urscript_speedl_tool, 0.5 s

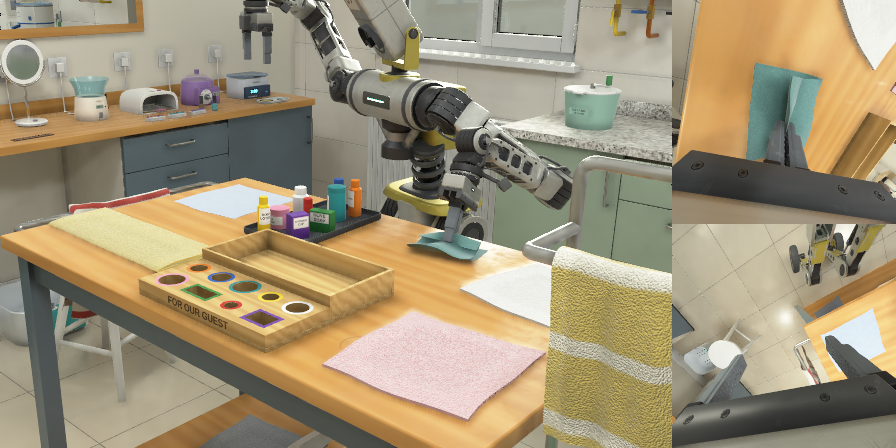R -216 235 2220, 0 100 0, 53 0 -85, 110. L 239 525 1540, -26 88 -41, -47 -48 -74, 3. Base. Camera 553, 0 31 95, 100 -1 0

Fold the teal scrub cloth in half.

speedl(in_tool([0.000, 0.000, 0.000, 0.00, 0.00, 0.00]), a=5) # right
rq_move(0) # right
speedl(in_tool([0.000, 0.006, -0.013, 0.07, 0.00, 0.00]), a=5) # left
rq_move(150) # left
set_base([0.000, 0.000, 0.000])
